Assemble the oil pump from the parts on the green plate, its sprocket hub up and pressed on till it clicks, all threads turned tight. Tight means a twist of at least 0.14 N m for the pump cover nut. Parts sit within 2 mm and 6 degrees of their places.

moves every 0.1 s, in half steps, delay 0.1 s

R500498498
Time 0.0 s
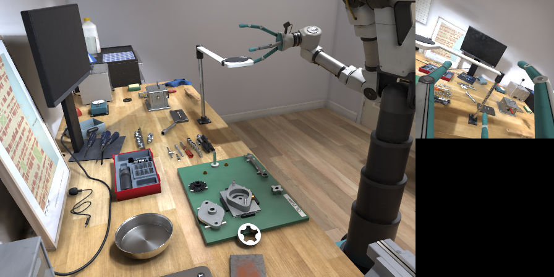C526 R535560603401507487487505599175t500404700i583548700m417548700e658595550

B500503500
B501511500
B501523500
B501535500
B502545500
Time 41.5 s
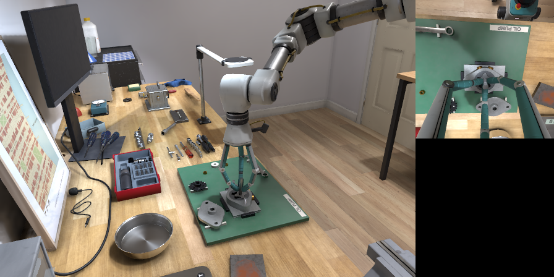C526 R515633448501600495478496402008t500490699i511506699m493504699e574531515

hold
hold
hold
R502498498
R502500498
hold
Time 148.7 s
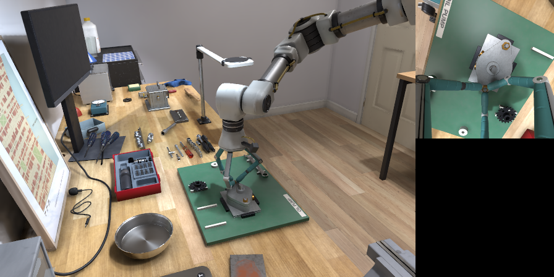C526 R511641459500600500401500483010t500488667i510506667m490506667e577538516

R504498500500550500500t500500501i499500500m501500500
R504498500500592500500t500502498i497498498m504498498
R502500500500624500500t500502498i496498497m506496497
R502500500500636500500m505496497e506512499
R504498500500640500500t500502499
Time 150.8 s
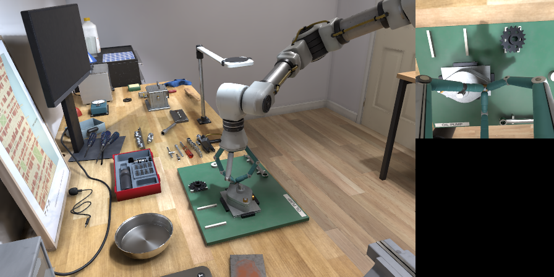C526 R511641459499600500524500597008t500491665i510506667m491505667e580545516

R502498500502368500500t500496500i503501500m497502500
R502498498500362500500e492482501
R502496498500360500500
R502496500500360500500t500499501m499501500
R502496498500360500500
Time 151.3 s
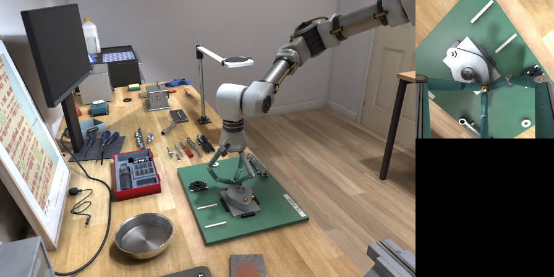C526 R511642459500600500434500576015t500487665i513507667m488507667e578541516

R502496498500360500500t500499501
R502496498500360500500t500499501e492484501
R502496500500384500500t500499501
R502496500500428500500
hold
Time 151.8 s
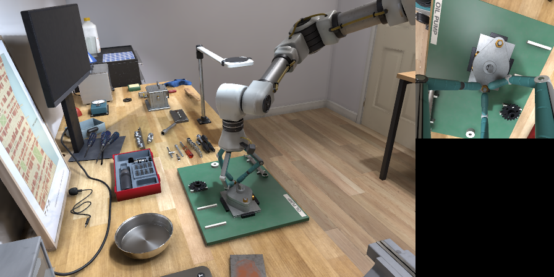C526 R511641459500600500401500490017t500485667i514507667m487507667e577538516

hold
hold
hold
R504498498500502500500t500502500i498499500m502499500
R504498498500504500500t500505500i496498500m504498500
R504498498500506500500
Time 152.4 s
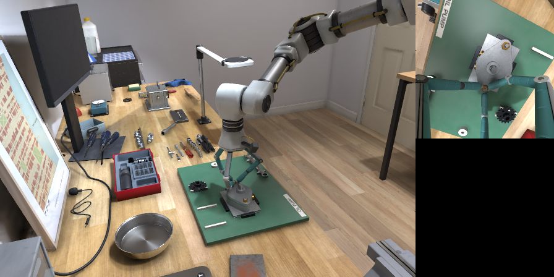C526 R511641459500600500401500483015t500486667i513507667m488507667e577538516

R502496500500514500500t500505500i496498500m504498500
R502496500500550500500t500501500i499500500m499500500
R502498500500592500500t500502498i497499498m503498498
R504500500502624500500t500503497i495498497m505497497
R504500500500636500500t500503498e504512498
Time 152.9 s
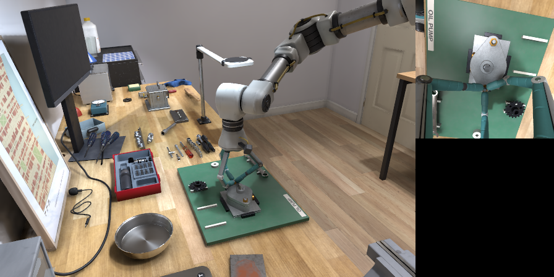C526 R511641459500600500401500517008t500491666i510505667m490506667e577539516

R504498500500640500500
R504498498500640502500t500503499i494497497m506497497
R504498498500640500500i493497496
R504498498500640500500t500504498i492496496m507497496
R504498500500640500500t500504498m508496496e506512499
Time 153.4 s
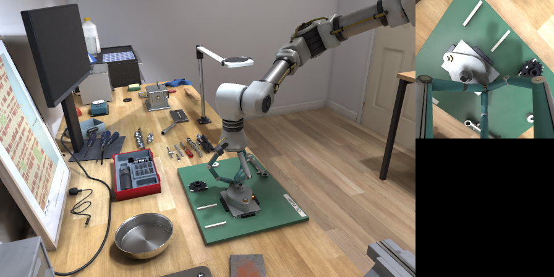C526 R511641459500600500463500593007t500492666i510506667m490505667e579542516

R502498500500632500500i492495495
R502498500500594502500
R502498500500552502500
hold
Rt500502499i495496497m505499498
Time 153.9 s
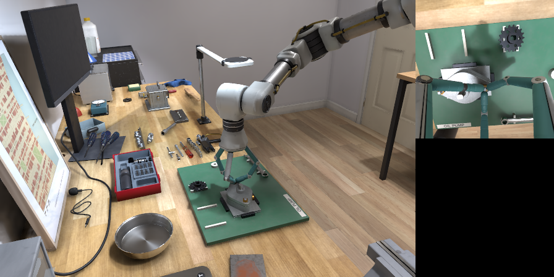C526 R511641459499600500533500594007t500492665i510506667m491504667e580544516

hold
hold
R502500500500494500500t500501500i497498499m502500499
R502500500500484500500t500501500i499500500m500499500
R502500500500446500500t500499500i501501500m499500500
R502500500502406500500t500498500i502501500m498501500
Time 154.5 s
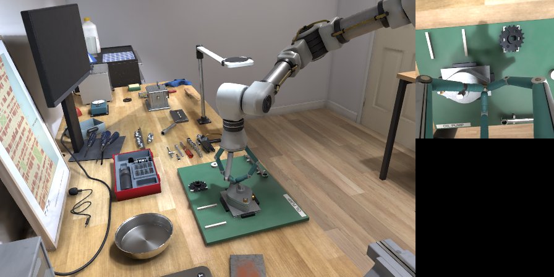C526 R511641459499600500529500596007t500491666i510506667m491504667e580544516

R502500498502376500500t500497500i503501500m498502500e490486499
R502498498500364500500t500497500i503501500m497502500
R502498498500360500500t500497500i501501500m498501500
R502496500500360500500t500498500
R504496498500360500500t500498501m499501500
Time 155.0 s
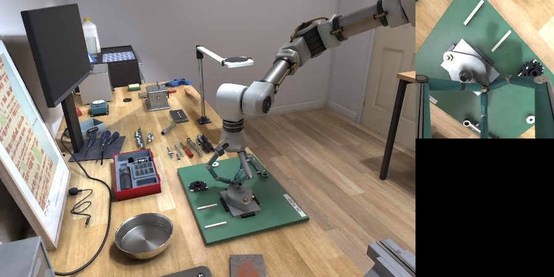C526 R511642459499600500443500582015t500487665i513508667m488506667e579542516

R504496498500360500500e492484499
R502496498502360500500t500499501
R502496500502366500500t500499501
R502498500502404500500t500499501i501500500
hold
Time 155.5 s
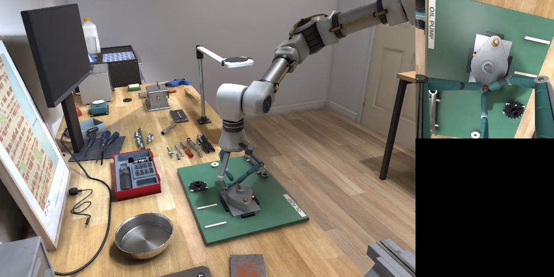C526 R511642459500600500400500496017t500485667i513508667m487507667e577539516

hold
hold
hold
R504498498500502500500t500502500i498499500m502499500
R504498498500504500500t500505500i496498500m504498500
R504498498500506500500
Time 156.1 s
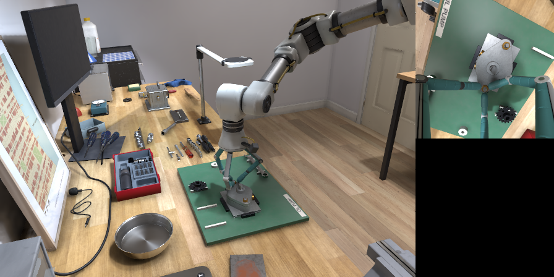C526 R511642459500600500402500483017t500485667i513508667m487507667e577538516

R502496498500514500500t500505500i496498500m504498500
R502496500500550500500t500500501i500499500m500501500
R502498500500592500500t500502498i497498498m503499498e502504500
R502498500500624500500t500503497i495498497m505497497
R502498498500636500500
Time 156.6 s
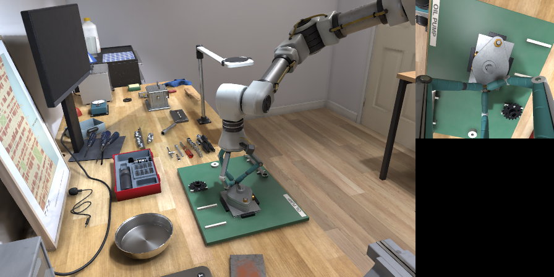C526 R511642459500600500400500508010t500490668i511505667m490506667e577539516

R504498498500640502500
R504498498500640502500t500503499i495497497
R504498498500640502500i494497497m506497497e506512501
R504498500498640500500t500504498i493496496m507497496
R504498500500640500500i493495496m508496496
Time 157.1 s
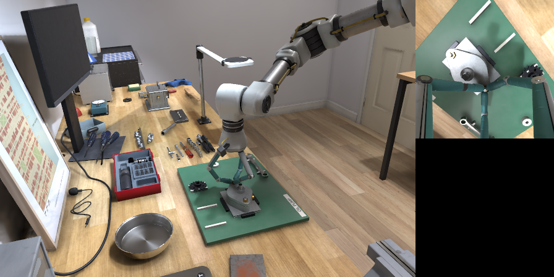C526 R511642459500600500453500589007t500492665i510506667m490505667e579542516

R504498500500632500500t500504498i492494495
R504498500500594500500t500505498m508496496
R502498500500552502500
hold
Rt500503499i495496497m506498497
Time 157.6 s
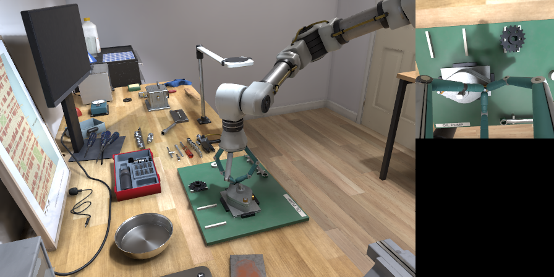C526 R511641459500600500532500595007t500492666i509505667m491504667e580545516

R502498500500500500500
hold
Rt500504498i494495496m507498496
R502498500500496500500t500502499i497498498m504499498
R502498500500492500500t500501500i500500501m500500501
R502498500500466500500t500499500i501501500m499500500
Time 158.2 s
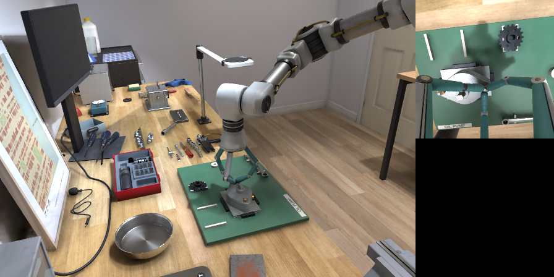C526 R511641459500600500533500594007t500492666i509505667m491504667e580545516

R502500500500422500500t500498500i502501500m498501500e494486501
R502500500500382500500t500497500i503501500m497502500
R504498498500360500500t500497500i503501500m497502500
R504498498500352500500t500497500
R504498498500350500500t500498500
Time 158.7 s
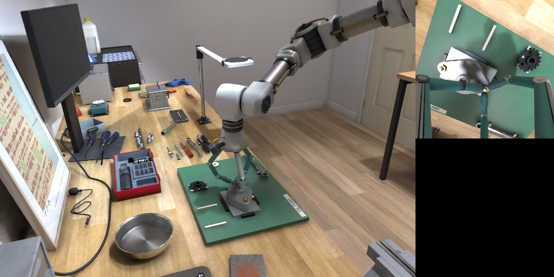C526 R511642459500600500467500594014t500488666i513507667m488506667e579542516

R502496498500350500500t500498501e492482501
R502496498500350500500m500501500
R502496498500350500500t500499501
R502496498500350500500t500499501
R502498500500376500500
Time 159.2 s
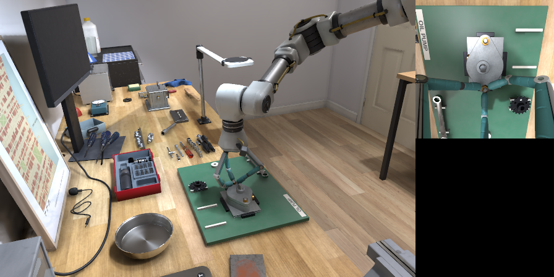C526 R511642459500600500401500513016t500486667i513507667m487507667e577539516

R502496500500424502500
R504498500500466500500
hold
hold
hold
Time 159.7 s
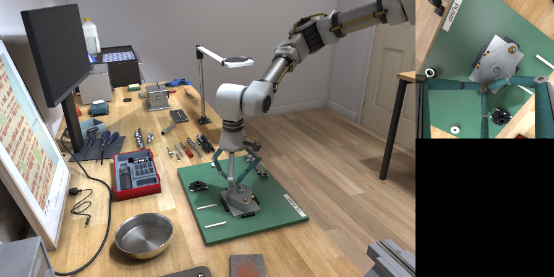C526 R511642459500600500405500468017t500485667i513507667m487507667e577538516

R502496498500504502500t500502500i498499500m502499500
R502498498500506502500t500505500i496498500m504498500
R502498498500506500500i496498500
R502500500500506500500t500505500i496498500m504498500e496496498
R504498500500508500500t500501500i499500500m501500500
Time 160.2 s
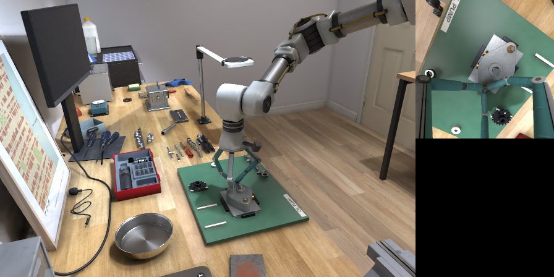C526 R511642459500600500404500471010t500489667i510505667m490506667e577539516

R504500500500512500500t500504497i495498497m505497497
R502500500500534500500t500503497
R502500500500560500500t500504498i494497497m505496497
R504500500500580500500i495497498m505497498
R504500500500588500500
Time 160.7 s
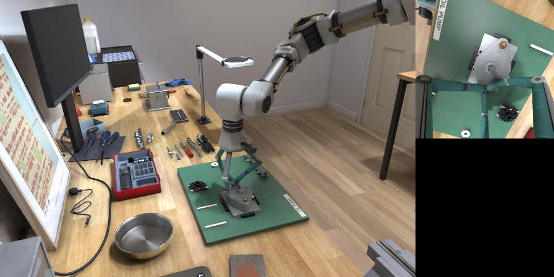C526 R511642459500600500400500494007t500492665i509505667m491505667e577538516

R504500500500590500500i494497497m505497497
R504500500500586500500t500503499m506496497
R504500500500562500500t500504498i492496496m507495496
hold
Rt500505497i490496495m508494495
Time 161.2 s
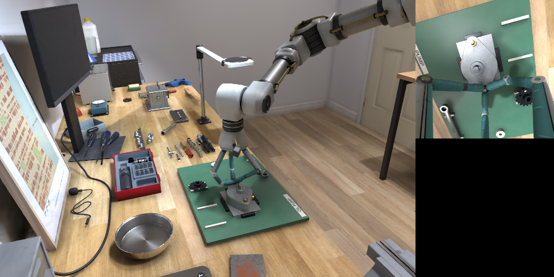C526 R511642459500600500413500549007t500492666i510505667m491506667e578540516

hold
Rt500507496i489495494m509493494
Ri488495493m510493494
R504500498500512500500e496496498
R504500498500534500500t500508495i487494492m511492493
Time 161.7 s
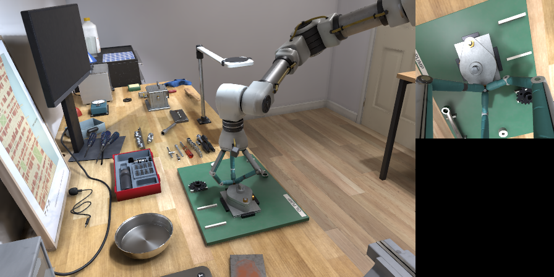C526 R511642459500600500414500551007t500492666i510505667m491506667e578541516

R504500500500552500500t500509495i486493492m512492492
R504500500500562500500
R504500500500566500500t500510494i484493491m513491491
R502500498500566500500t500511493i483492490m514490491
R502500498500556500500
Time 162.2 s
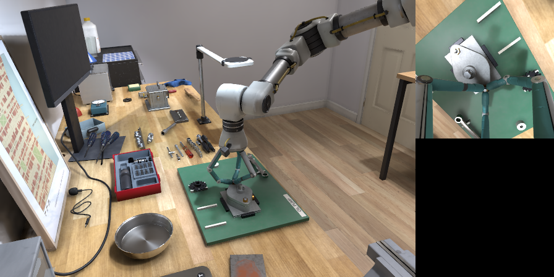C526 R511642459500600500439500579007t500492666i511504667m492507667e578541516

Rt500512492i481493488m515488489
hold
R502500500502506500500t500514491i478493487m516485488
hold
Rt500515491i477493486m517484487
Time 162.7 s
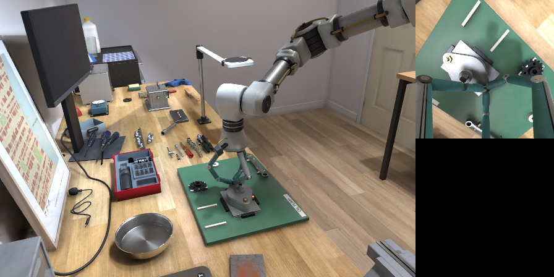C526 R511642459500600500455500590008t500491665i512503667m492508667e579542516

R502500500500504500500
R502500500500522500500t500516490i475493485m518483486
R502500500500540500500t500516489i474493484m518482485
R502500500500556500500
R502500500500562500500t500518488i473492483m519481484e502504500
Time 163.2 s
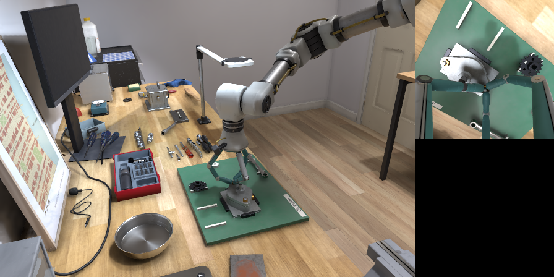C526 R511642459500600500468500595008t500492665i512503667m492508667e579542516

R504500500500564500500i472493482m520480483
R504500500500560500500t500518487i471493481m520478482
R504500500500544500500t500519487i470494481m520477482
Ri468495480m520475481
hold
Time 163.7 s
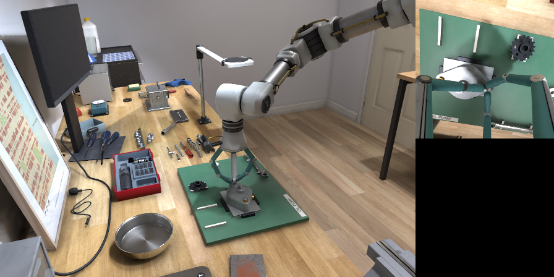C526 R511642459500600500507500600009t500492665i513501667m493511667e579543516

Rt500520486i467496478m520473479
R504500500
Rt500521485i465496477m521471478
R504500500500508500500
R504500500500522500500
R504500500500534500500i465497477m521470477
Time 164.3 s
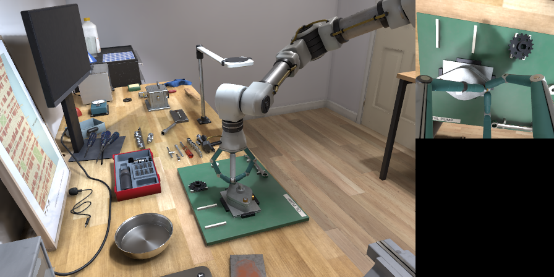C526 R511642459500600500511500599009t500492665i512501667m493511667e579544515

R504500500500542502500
R506500499500536502500i465499477m520468477
R506500499500524500500
Ri465502478m519467477
R506500499500504500500
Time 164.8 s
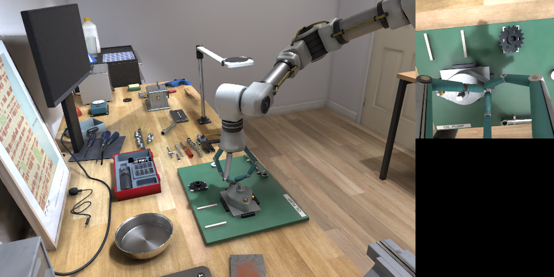C526 R510642459500600500533500594008t500492664i511499667m493512667e580545515

hold
hold
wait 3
R506498499500496500500t500511493i481500490m512482489
R506498499500484500500t500501500i499500500m501500501
R506498499500444500500t500499500i501500500m500500501e496488502
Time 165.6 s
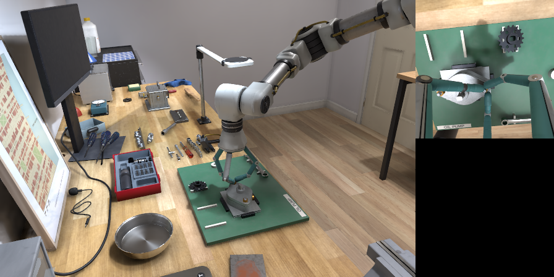C526 R510642459500600500532500595008t500492665i511498667m493511667e580545515

R506498497500400500500t500498500i502501500m499501500
R506498499500366500500t500497500i502502500m498501500
R504496500500352502500t500497500i502502500m497502500
R502496500500348502500t500497500
R502496500500348500500t500499500e492484501
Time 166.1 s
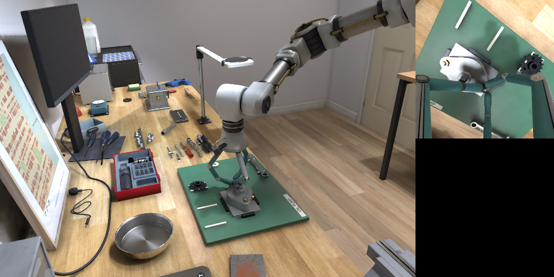C526 R511642459500600500455500589014t500489665i513500667m491513668e579542516

R502496498500348500500
R502498498500348500500t500499501i501504500m498497500
R502498498500348500500t500498502i500506500m498496500e490482499
R504498500500356500500t500498502m498496500
R502496500500398500500i499503501m499497500
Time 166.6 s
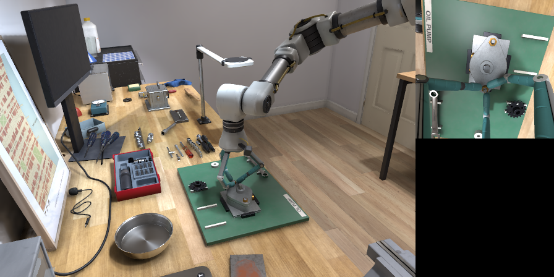C526 R511642459500600500400500499016t500486666i514505667m488510668e578539516

R504496500500446500500t500499501m499498500
hold
Ri500501500
R502498498
hold
Rt500505500i495498500m504497500
